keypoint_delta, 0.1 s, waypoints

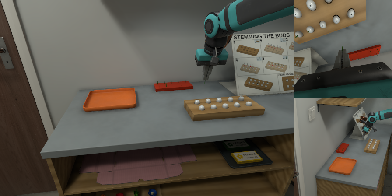R 243 246 713, -1 94 35, -100 0 -1, 1. Camera 1155, -1 43 90, 100 3 0

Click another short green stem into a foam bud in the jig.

R542523442496501500505501500
